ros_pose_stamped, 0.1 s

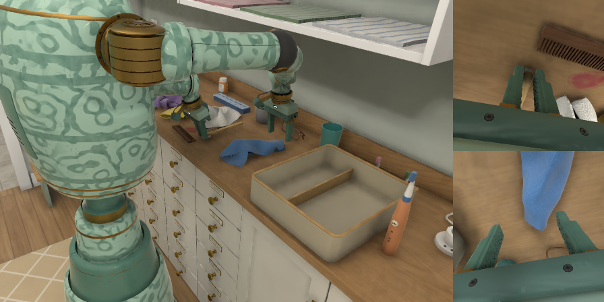R 577 -105 75, 9 0 -100, 0 100 0, 72. L 408 113 25, 30 0 -95, 0 100 0, 15. Base. Camera -200 -851 600, 52 70 -49, 81 -58 3
right_pose: {position: {x: 0.5767, y: -0.1048, z: 0.0746}, orientation: {x: 0.000, y: 0.999, z: 0.001, w: 0.045}}
right_gripper: {position: 0.0724}
left_pose: {position: {x: 0.4082, y: 0.1127, z: 0.0251}, orientation: {x: 0.002, y: 0.988, z: -0.001, w: 0.153}}
left_gripper: {position: 0.0150}
base: {forward: 0.0000, left: 0.0000, turn_left: 0.000}

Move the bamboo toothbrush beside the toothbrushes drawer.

right_pose: {position: {x: 0.5691, y: -0.1086, z: 0.0846}, orientation: {x: 0.000, y: 0.999, z: 0.002, w: 0.041}}
right_gripper: {position: 0.0705}
left_pose: {position: {x: 0.4076, y: 0.1132, z: 0.0218}, orientation: {x: 0.002, y: 0.988, z: -0.001, w: 0.154}}
left_gripper: {position: 0.0270}
base: {forward: 0.0000, left: 0.0001, turn_left: 0.000}
